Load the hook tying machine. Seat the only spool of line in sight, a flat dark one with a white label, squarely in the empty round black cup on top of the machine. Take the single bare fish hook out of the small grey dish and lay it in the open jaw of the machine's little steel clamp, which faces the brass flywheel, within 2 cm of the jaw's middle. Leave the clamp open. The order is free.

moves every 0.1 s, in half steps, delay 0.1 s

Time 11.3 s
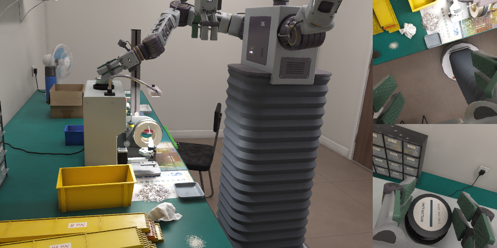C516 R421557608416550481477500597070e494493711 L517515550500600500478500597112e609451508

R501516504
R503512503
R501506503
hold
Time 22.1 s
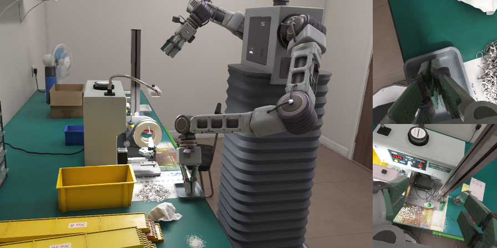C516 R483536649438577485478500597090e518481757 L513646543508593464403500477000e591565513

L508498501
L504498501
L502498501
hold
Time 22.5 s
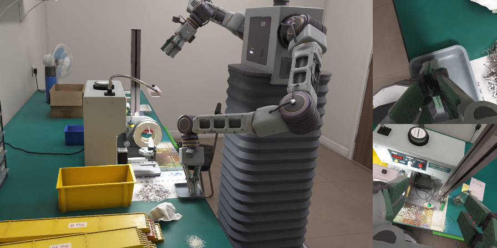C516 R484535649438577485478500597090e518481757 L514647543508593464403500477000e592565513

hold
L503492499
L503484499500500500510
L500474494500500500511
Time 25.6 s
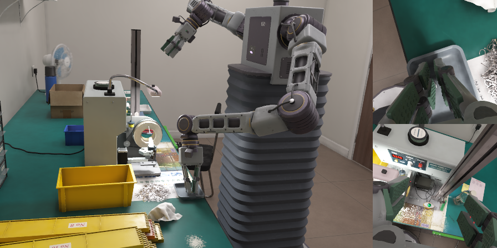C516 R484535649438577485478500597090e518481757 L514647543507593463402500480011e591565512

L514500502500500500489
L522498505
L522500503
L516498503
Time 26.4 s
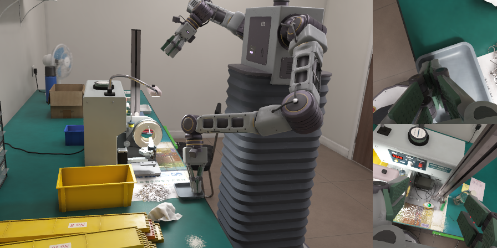C516 R484535649438577485478500597090e518481757 L518646544507593463402500480000e593564511

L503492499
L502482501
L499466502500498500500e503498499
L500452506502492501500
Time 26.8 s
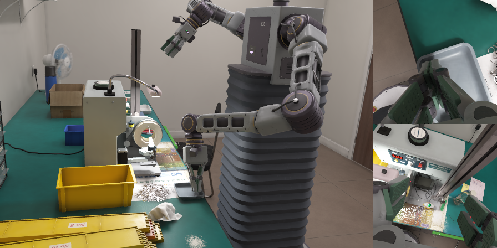C516 R483536649438577485478500597090e518481757 L518645544507593463402500480001e593564511

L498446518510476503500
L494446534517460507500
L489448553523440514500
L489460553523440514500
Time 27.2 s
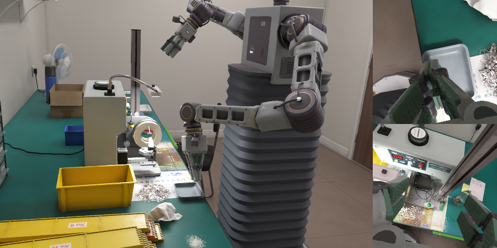C516 R484535649438577485478500597090e518481757 L517635548510595471407499464000e594563510

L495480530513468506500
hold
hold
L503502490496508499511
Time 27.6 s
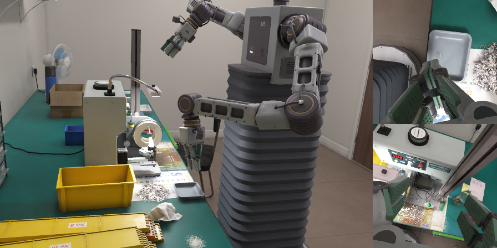C516 R484536649438577485478500597090e518481757 L515630555510598484420498440000e595565512

L505510478491520495500
L506518462484534491500
L505524451480542490500
L507528452482540490500
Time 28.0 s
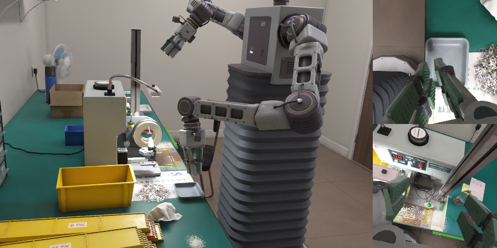C516 R484535649438577485478500597090e518481757 L516632550511596476412498452011e594564511

L506530460486532491500
L505524477493518496500
L502514492
L502506501
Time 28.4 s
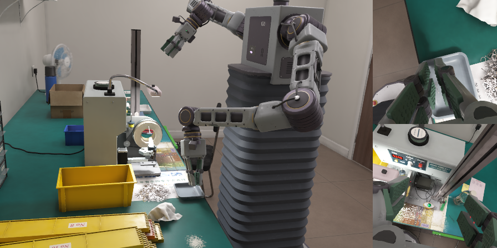C516 R484536649438577485478500597090e518481757 L516639541510593464404500474011e593562510

hold
hold
hold
L498504508499496502500
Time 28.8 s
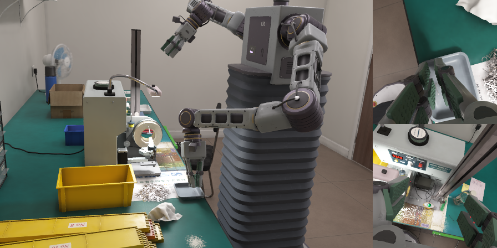C516 R484535649438577485478500597090e518481757 L516640541510593464403500474011e593562510

L496512513497494501500
L498518514498496499500
L499518508500498500500
L501516503
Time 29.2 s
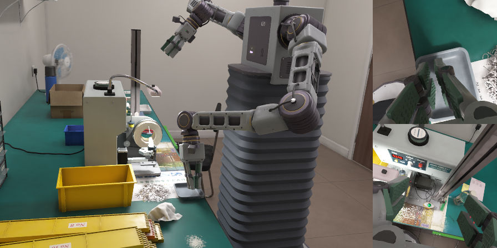C516 R483536649438577485478500597090e518481757 L516643544511592464404500471011e591564512

L502514501
L502510501
L500504500
L492500498
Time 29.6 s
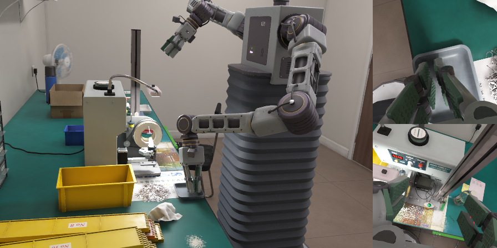C516 R484535649438577485478500597090e518481757 L515646544511593464404500471011e591565513

L484500497
L478500495
L478500495
L481500494
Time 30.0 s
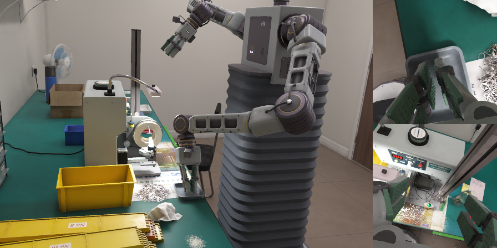C516 R484535649438577485478500597090e518481757 L512646543511593464404500471011e589566514

L485500495
hold
L498498499
hold
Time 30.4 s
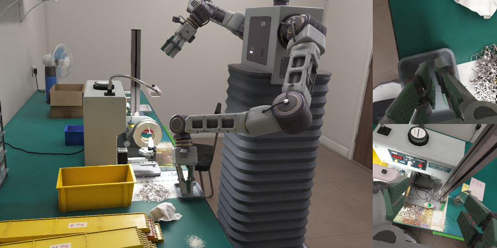C516 R484536649438577485478500597090e518481757 L509647542511593464404500471011e587566515

hold
L502490501499498502500
L506484502499494502489
L515484505500480500500e495494496
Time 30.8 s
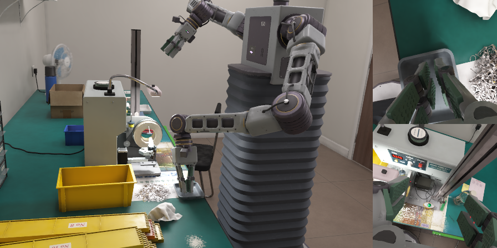C516 R483536649438577485478500597090e518481757 L509646542511593464405499470011e587566515

L528488511500464500500e494496498
L532492512500456500500
L532498512501456498500
L520504509500472500500
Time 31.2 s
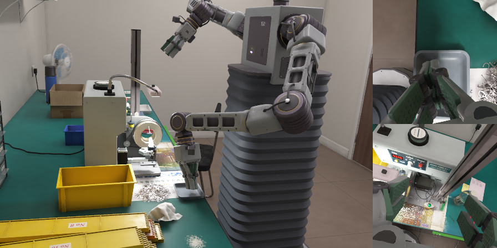C516 R484535649438577485478500597090e518481757 L515644544520593468416499446000e587565514

L509510505500488500500
L504512501
L502508501
L500504500500504500500
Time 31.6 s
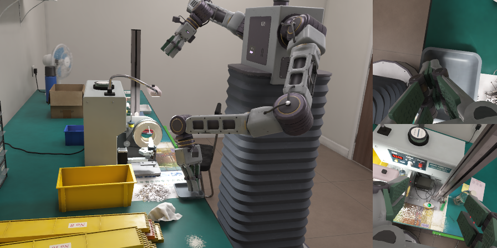C516 R484535649438577485478500597090e518481757 L516646545523593470421500438000e588567516

L499502497500512500500
L494502494500524500500
L490500493500536500500
L487500489500540500500
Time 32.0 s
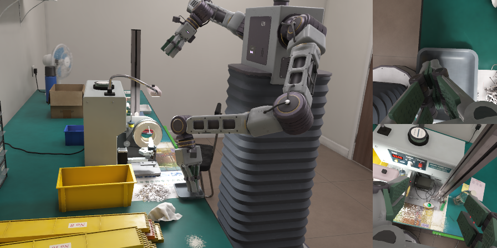C516 R484535649438577485478500597090e518481757 L515647545519593468414500448000e588566515

L487500489499540502500
L488502490497538501500
L492500493498532499500
L495496494500520500500
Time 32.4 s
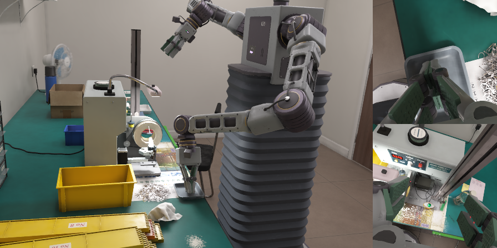C516 R484536649438577485478500597090e518481757 L512647543509593463403500475000e587563512

L497492497500508500511
L499482496500498500500
L497470495499494502500
L495466490499492502500
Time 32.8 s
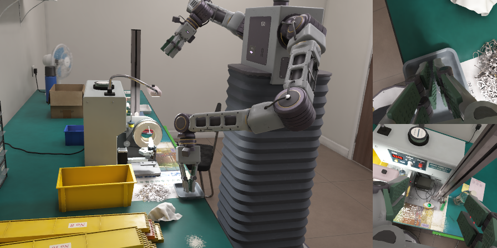C516 R483536649438577485478500597090e518481757 L511644542508593463402500479011e587562511

L491470489500490500500
L494482492
L498492499
hold
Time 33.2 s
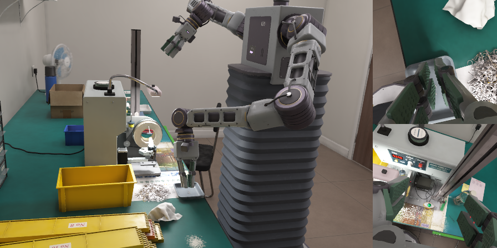C516 R484535649438577485478500597090e518481757 L510640540509593464403500474011e587560510

hold
L504500501500490500500
L505502504500482500500
L508504507500474500500
L508504507500470500500e496520520
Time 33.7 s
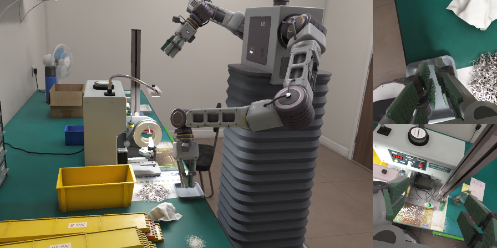C516 R484535649438577485478500597090e518481757 L510640541512593464405500468011e586561511

L508506507500468500500
L508508509500470500500
L506510506500480500500
L505514504500492500500
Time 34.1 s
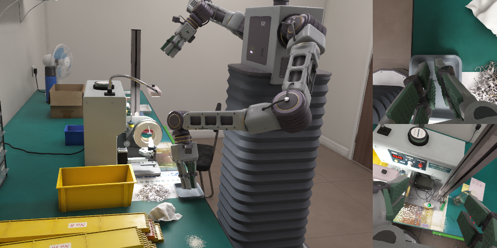C516 R484535649438577485478500597090e518480757 L511642542520593468415500447011e586565514

L504516501500498500500
L502514501
L502508501
L502504501
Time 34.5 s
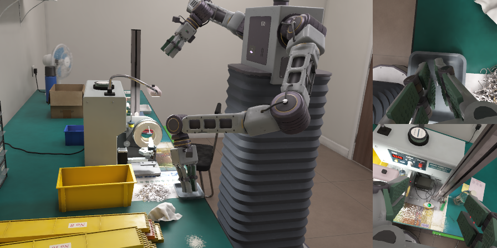C516 R484536649438577485478500597090e518480757 L512646542521593469417500444011e586566516

hold
hold
L502500501
hold
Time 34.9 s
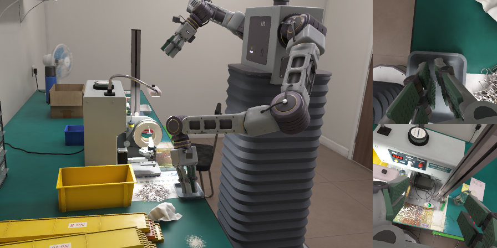C516 R484535649438577485478500597090e518480757 L512647542521593469417500444011e586566516

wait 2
L504498501
L506498502
L507498504
L507498504
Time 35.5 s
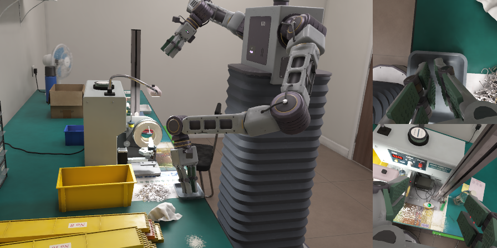C516 R483536649438577485478500597090e518480757 L512646543521593469417500444011e586566516

L508498502
hold
hold
L502498501
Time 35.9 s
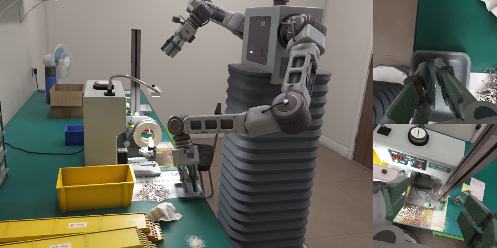C516 R484535649438577485478500597090e518480757 L513647543521593469417500444011e587566515

hold
L504498501500500500489
L511498506
L516498509
L515498511
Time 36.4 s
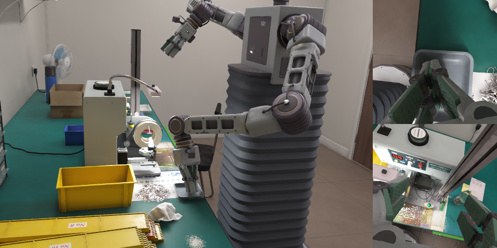C516 R483536649438577485478500597090e518480757 L514647544521593469417500444000e587566515

L512498508
hold
hold
hold
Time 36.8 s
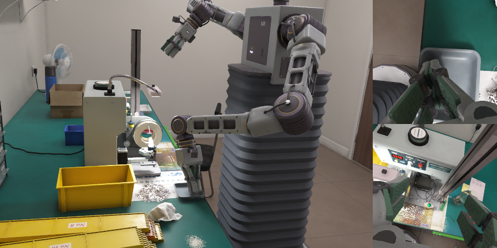C516 R484535649438577485478500597090e518480757 L516647545521593469417500444000e588566515

L502498501
L502500501
L500500500500504500500
L497500497500510500500
L493500496500518500500
L490500493500526500500
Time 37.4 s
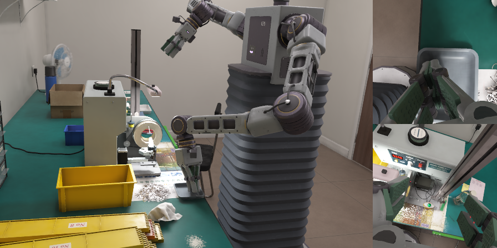C516 R484535649438577485478500597090e518480757 L515647545519593468415500448000e588566515

L488500492500530500500
L488500492500530500500
L490500493500528500500
L490500493499524502500
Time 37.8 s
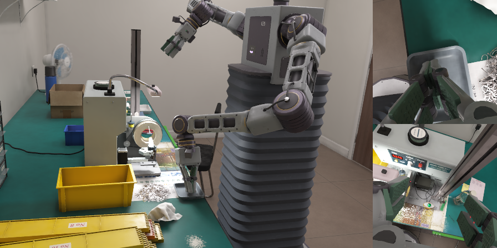C516 R483536649438577485478500597090e518480757 L513647543512593465405500468000e587564513

L495496496497516501500
L499490497498506499511
L499480496500496500500
L498472493500488500500
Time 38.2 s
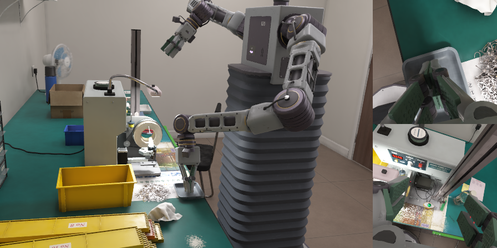C516 R484536649438577485478500597090e518480757 L511646542509593463403500476003e587563512

L499470491500482500500
L498472487500480500500
L499480491500486500500
hold
